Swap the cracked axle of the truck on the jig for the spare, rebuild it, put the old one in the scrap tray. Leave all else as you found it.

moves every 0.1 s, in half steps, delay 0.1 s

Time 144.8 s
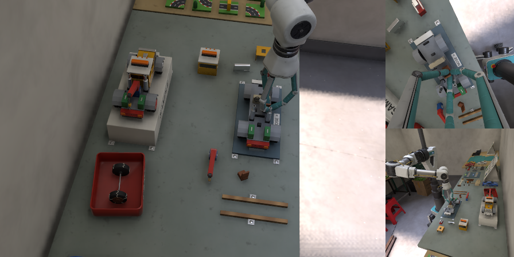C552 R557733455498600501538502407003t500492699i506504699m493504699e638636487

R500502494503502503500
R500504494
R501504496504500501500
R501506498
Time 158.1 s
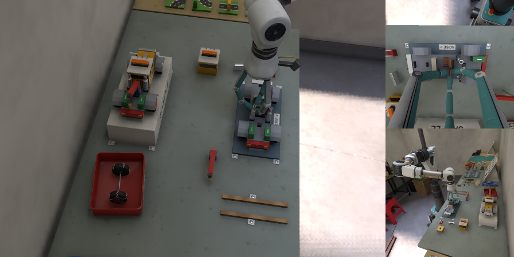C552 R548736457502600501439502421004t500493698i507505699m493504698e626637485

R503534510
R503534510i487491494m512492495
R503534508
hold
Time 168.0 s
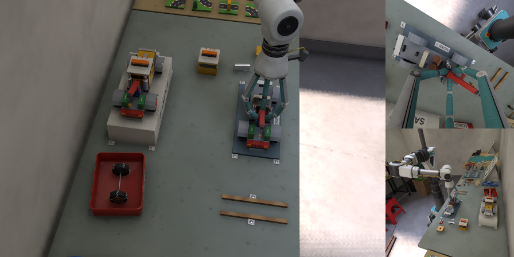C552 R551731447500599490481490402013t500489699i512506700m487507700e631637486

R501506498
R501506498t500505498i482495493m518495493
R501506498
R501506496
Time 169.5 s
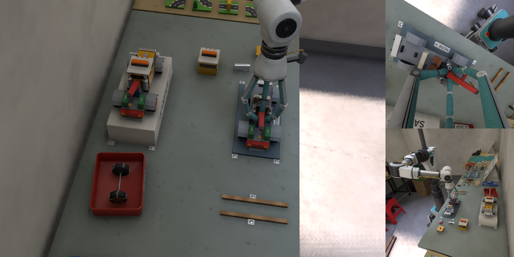C552 R551733447500599489481489402014t500489699i512506700m487507700e631638486

hold
R502506501t500506498i476494491m523492491
R503514503t500509497i473492489m527491489
R503520503
R502526505t500509497i474493490m526491490
R502532505t500512495i477487490m522487491
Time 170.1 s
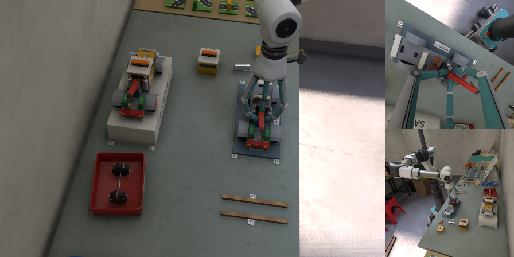C552 R551734447500599489481489402013t500490698i512507700m488508699e631638486

R504536506
R505536504
hold
hold
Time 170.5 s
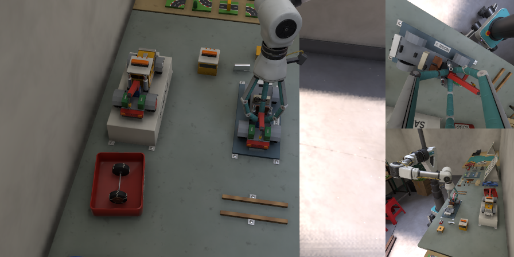C552 R551735447499599488481488403012t500491697i513506699m489508698e632639486

hold
R504524501
R503516499
R503506497
R502500494t500508498i482491494m516490495
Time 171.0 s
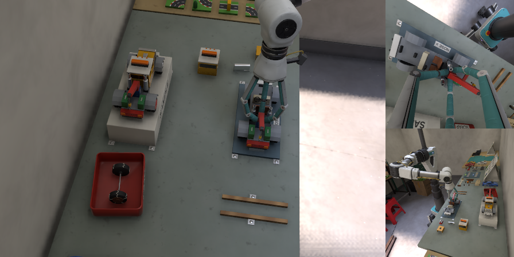C552 R551735447499599488481488403012t500491697i513506699m488508698e632639486

R502498494t500503499i494497498m505497498
Rt500499500i501500500m500501500
Ri502501500m499501500
R502500494t500498500i502501500m498501500
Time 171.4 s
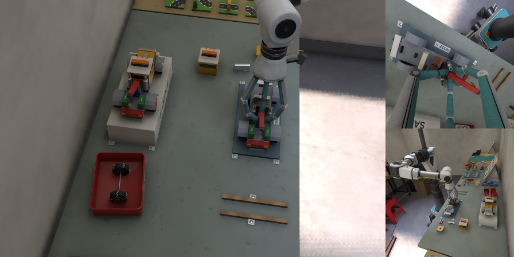C552 R551734447500599489481489402013t500490697i513506699m488508699e631639486

Rt500498500i502502500m498501500
Rt500494500i504503500m496503500
Rt500493501i504504500m495503500
Rt500493502m495502501
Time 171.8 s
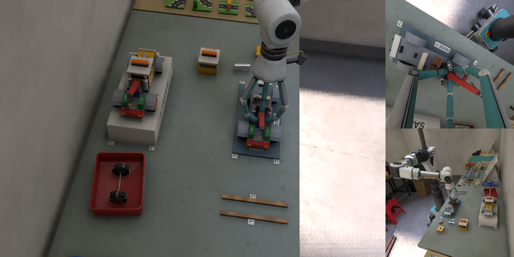C552 R551735447500599489481489402021t500487697i516508699m485510699e631639486

Rt500495502m498500501
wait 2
Rt500498501
Rt500497501
hold
Rt500497501
Rt500496501
R503496499
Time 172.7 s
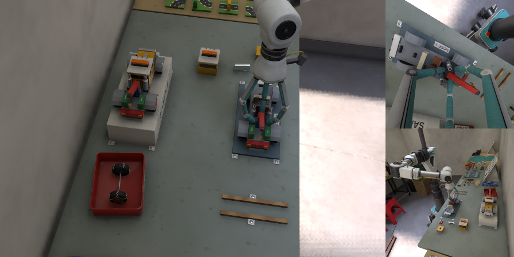C552 R551734447500599489481490402031t500479700i519510699m481511700e631639486

R503484499
R502468501t500499500i498500500m501499500
R499438508500498500500t500504499i496498499m505497499
R497418523502496501500t500511497i490495497m511493496
R493424560504494500500t500515495i484491494m517490493e518472503
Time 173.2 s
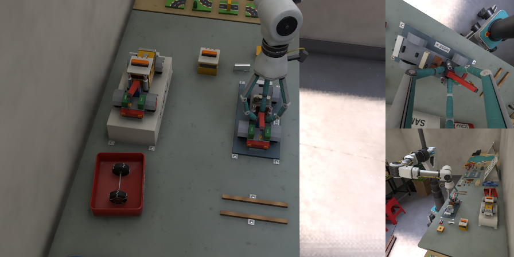C552 R552731447500599489481489402028t500479700i518510699m482510699e632637486

R489446597506492500500t500496501i503502502m496502502
R485470628506490500500m490506504
R483484644506488500500
R483492648506488500500
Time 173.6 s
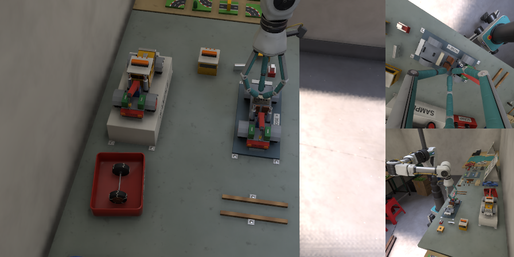C552 R550721460500600492485492402021t500482699i514508699m486508699e635634487

R483496648506488500500
R483498648508488501500
R484504647508488501500e480506496
R486532630508488501500e474510494
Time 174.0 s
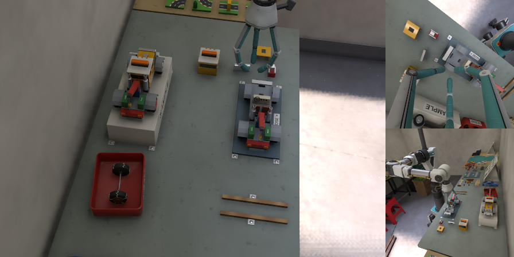C552 R547721483501600494491494401028t500480699i517510700m483510699e635635487

R489564608508490501500
R492588574508490501500
R495594543508492501500
R498576521506494502500
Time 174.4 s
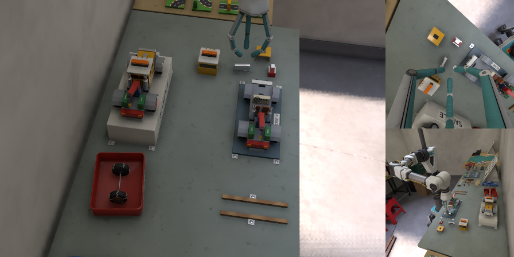C552 R545728502501600497497497400028t500480699i517510700m483510699e630637486

R501554507506496502500
R502530501
hold
hold
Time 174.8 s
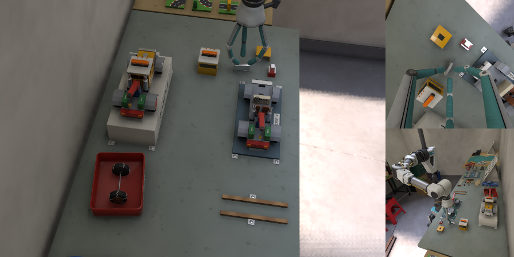C552 R545739505500600500500500400028t500480699i517510700m483510699e629641486

hold
R501498496
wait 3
R501496496
hold
hold
R501502496
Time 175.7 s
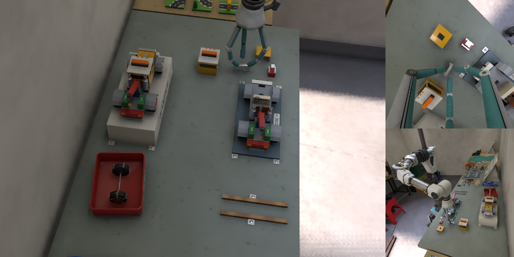C552 R545740505500600500500500400028t500480699i517510700m483510699e629642486

R501512496
R501524496
R500532496
R501530496
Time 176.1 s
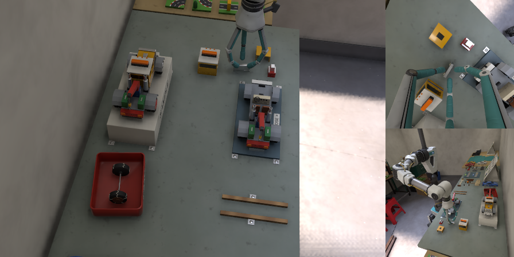C552 R545742505500600500500500400028t500480699i517510700m483510699e628642485

R501524496
hold
R501506496
hold
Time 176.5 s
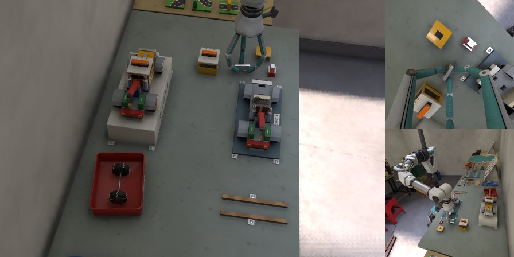C552 R545746505500600500500500400028t500480699i517510700m483510699e628644485

Rt500503500i497498500m502499500
Rt500505500i495497500m504498500
Rt500505500
Rt500505500i495497500m504498500
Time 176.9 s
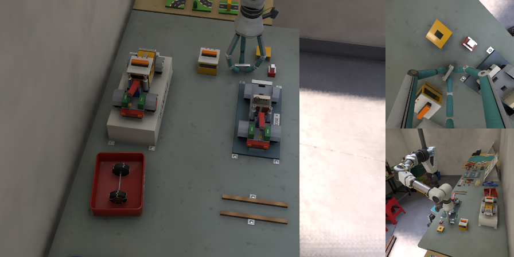C552 R544747505500600500500500400020t500484699i514508700m485509699e628645485

Rt500505500i495497500m504498500
Rt500505500i495497500m504498500
Rt500499500i500500499m504497500
Rm504497500
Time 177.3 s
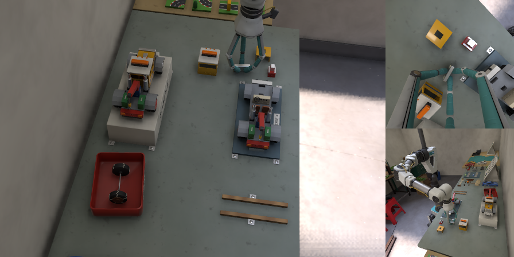C552 R544747505500600500500500400013t500487700i510506700m489507700e628645485

Rm505496499
Rm501499499
Rt500506498i495497499m504497498
Rt500511496i490494496m508494496
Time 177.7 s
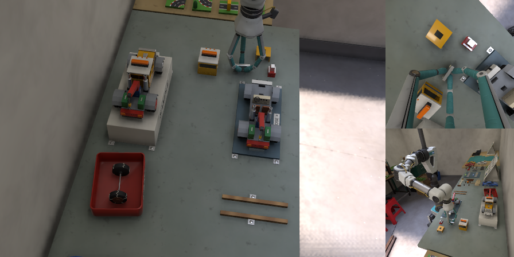C552 R544747505500600500500500400012t500485700i510506699m492505699e628645485

hold
Ri495495498m507493497
Rt500508498
Ri497494498m506492497
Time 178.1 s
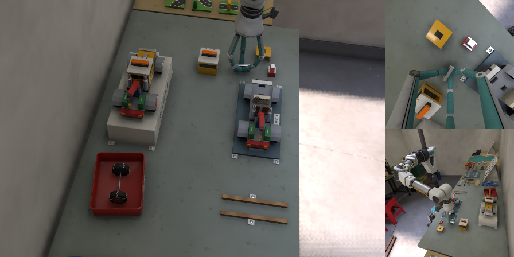C552 R544747505500600500500500400006t500487699i506506698m494505698e628645485

hold
hold
R501484498
R501470496
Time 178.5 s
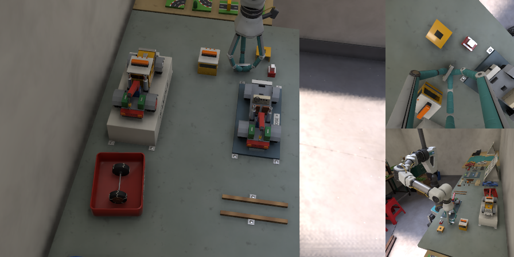C552 R544747505500600500500500400006t500487699i506505698m495505698e628645485

R504442489500504500500m504492497
R512420477502508501500
R525414448502512501500
R539422421503514499500i494496498m508495497
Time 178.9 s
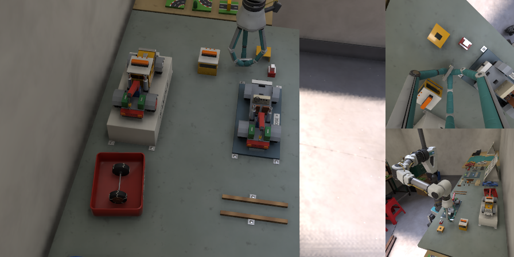C552 R545738503500600501498501400006t500486699i506505698m494504698e630642486

R550446397503514499500
R554470388503514499500e551478508
R548492397503512499500e539488505
R539504414500510500500
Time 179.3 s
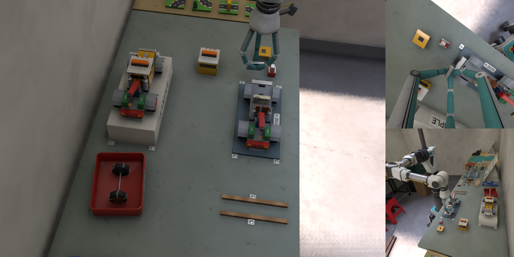C552 R552731489500600503491502400006t500487699i506505698m495505698e638637487

R525514443500506500500
R515518469
R507516488i494494497m506493497
hold
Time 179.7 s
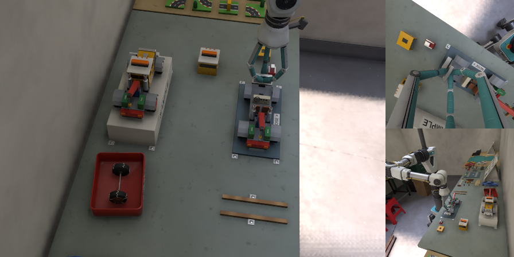C552 R556733480500600503487503401006t500487699i506505698m495505698e642637488

hold
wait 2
R500500496503504499500
R500502496504506500500
R500504494507506499500
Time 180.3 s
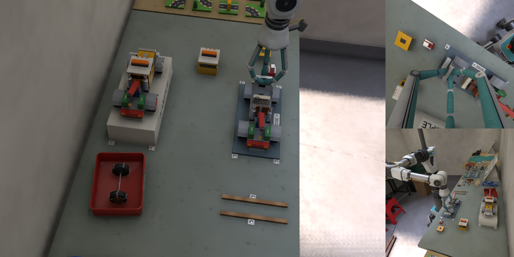C552 R556734480500600503487503401006t500487699i506505698m495505698e642637488

R500504496504504500500
R500506496
R501506496
R501506496
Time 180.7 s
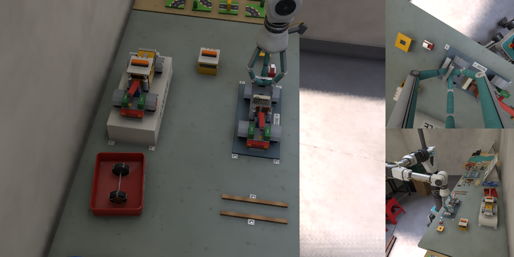C552 R556735480500600505484505401006t500487699i506505698m495505698e641637488

R501504496
hold
R501502498
hold
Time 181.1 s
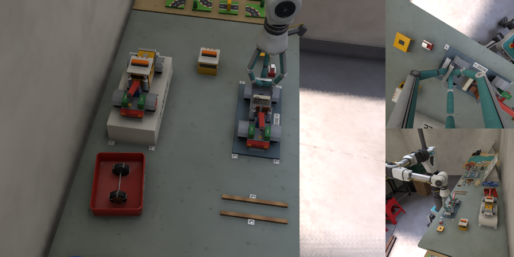C552 R556736480500600505484505401006t500487699i506505698m495505698e640638488

hold
hold
R501496496
Rt500506498i496496498m504494498
